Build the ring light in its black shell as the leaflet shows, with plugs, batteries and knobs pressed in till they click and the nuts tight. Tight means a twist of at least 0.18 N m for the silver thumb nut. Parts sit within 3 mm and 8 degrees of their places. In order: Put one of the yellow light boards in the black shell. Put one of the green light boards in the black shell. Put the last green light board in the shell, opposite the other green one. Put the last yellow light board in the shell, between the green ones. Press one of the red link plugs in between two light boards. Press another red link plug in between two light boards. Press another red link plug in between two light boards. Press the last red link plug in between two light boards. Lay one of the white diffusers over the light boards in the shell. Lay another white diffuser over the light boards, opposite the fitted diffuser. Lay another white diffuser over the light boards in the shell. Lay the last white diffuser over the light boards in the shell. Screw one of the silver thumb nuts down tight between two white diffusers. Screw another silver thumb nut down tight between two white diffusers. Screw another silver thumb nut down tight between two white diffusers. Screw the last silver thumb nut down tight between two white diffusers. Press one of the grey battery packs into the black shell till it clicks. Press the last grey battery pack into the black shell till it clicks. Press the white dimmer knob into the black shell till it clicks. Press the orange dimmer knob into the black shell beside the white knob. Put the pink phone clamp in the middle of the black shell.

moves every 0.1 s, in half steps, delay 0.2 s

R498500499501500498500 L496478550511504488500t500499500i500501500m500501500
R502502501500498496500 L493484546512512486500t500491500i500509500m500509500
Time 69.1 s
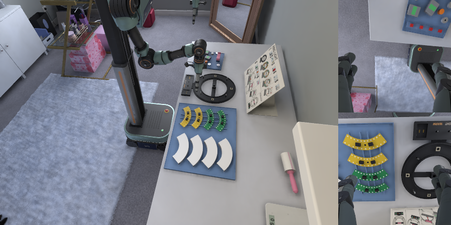C550 R524720493498600500519500598126t500425646i512574647m488574647e442683509 L533705662494600499483498401126t500575645i512426647m488426647e465609697

R498502499 L475490534511522492500t500488500i500512500m500512500
R495504497498500495500 L491496518507538483500t500489500i500511500m500511500
R496508491498500492500 L490506527511554483500t500492500i500511500m500511500
R495514488499500490500 L487520516509570487500t500493500i500511500m500511500
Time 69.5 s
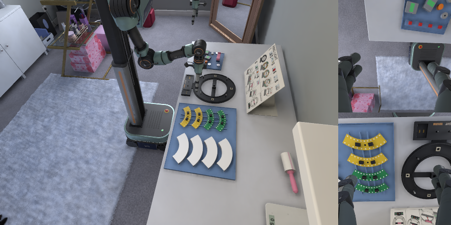C550 R524720493500600500518500598126t500425646i512574647m488574647e441683509 L532707660493600500470498405109t500564646i512438647m488438647e459626696

R492518485499500488500 L483532498507586492500t500494500i500511500m500511500
R491520484499500486500 L482542483504592493500t500494500i500511500m500511500
R491524484497498485500 L484544480504592493500t500494500i500511500m500511500
R491526479498498483500 L483546477504594493500t500493500i500511500m500511500
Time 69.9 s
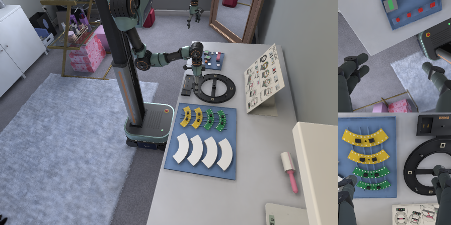C550 R524723489508600499518500598126t500425646i512574647m488574647e436684506 L530716653497600502422499438088t500556646i512450647m488450647e452645689

R489528478496500482500 L482548474503594495500t500492500i500511500m500511500
R488530475497500480500 L483550473502596496500t500491500i500512500m500512500
R488532475497500480500 L484550471502596496500t500491500i500512500m500512500
R489532474495500479500 L483550468502594496500t500491500i500512500m500512500
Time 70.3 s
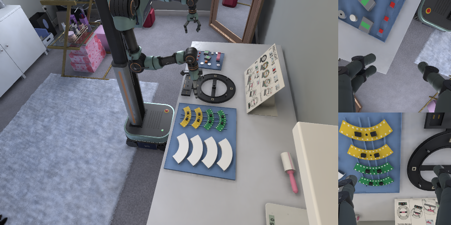C550 R523728486519598496518500598126t500425646i512574647m488574647e429685503 L528725646501600503400501495069t500548646i512462647m488462647e447658680

R489530474495500479500 L482550465502594496500t500490500i500513500m500513500
R488530475498500478500 L483552464501598498500t500489500i500506500m500506500
R488530475497500480500 L483552464501596498500t500488500i500506500m500506500
R488530475497500480500 L486552463501596498500t500487499
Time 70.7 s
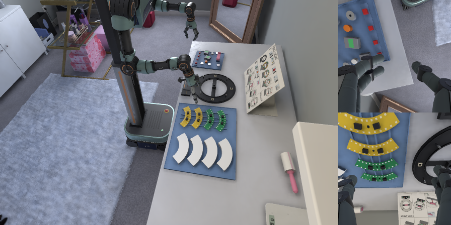C550 R522734480535593494518500598126t500425646i512574647m488574647e415685497 L525737636503600501427502568041t500535646i512477647m488477647e439673662

R489528478496500482500 L485550465503594499500t500495499i500505499m500505499
R491524479495500484500 L483550464503596499500t500486495i500512496m500512496
R492522482497500485500 L483552464503596499500t500497499i500502499m500502499
R490520485498500487500 L486548467503588499500t500489497i500506498m500506498
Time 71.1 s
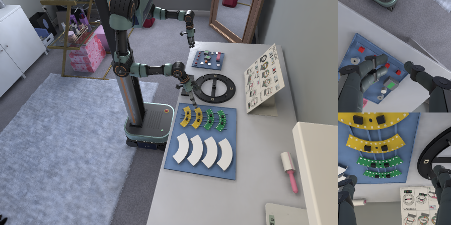C550 R521739475547588492517500598126t500425646i512574647m488574647e407683492 L522747627503600499490501599023t500523645i512483646m488483646e436679648

R491516486499500490500 L487540473503574499500t500502502i500494502m500494502
R492512489499500493500 L488530480502556501500
L491522486500540500500
R495506497499502497500 L494514494501522498500
